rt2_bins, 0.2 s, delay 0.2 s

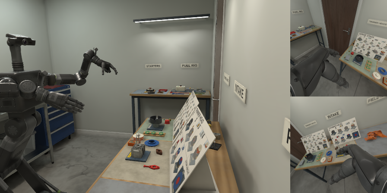R 457 -307 1180, 41 71 -57, 86 -50 0, 96, tips 15 -12 123, 21 106 124, 4 106 125, -13 107 122, -28 104 102. L 532 280 1291, 38 -46 -80, -77 -64 0, 96, tips 15 12 123, 24 -105 124, 6 -106 125, -10 -40 66, -21 -39 60. Base. Camera 859 -1302 1420, -3 98 -20, 100 3 -3

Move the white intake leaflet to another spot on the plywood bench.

0 128 127 128 128 128 128 0 128 128 128 128 128 128 128 128 128 128 128 128 128 128 128 128 127 128 128 128 128 0 128 128 128 128 128 128 128 128 128 128 128 128 128 128 128 154 156 116
